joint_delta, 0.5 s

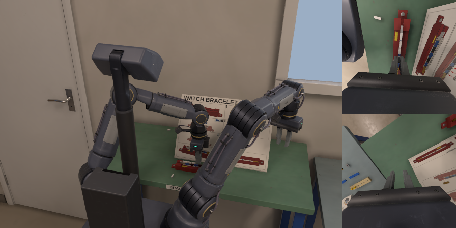R joints 32 8 7 77 -19 87 -1, 383 -473 180, 0 0 -100, 41 91 0, 23. L joints -48 44 7 86 -18 67 -27, 348 -140 58, 0 0 -100, 100 0 0, 5. Torso joints 483. Base. Camera -766 -379 887, 84 27 -47, 29 -96 -3

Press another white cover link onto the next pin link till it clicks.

L502504499509498487501495
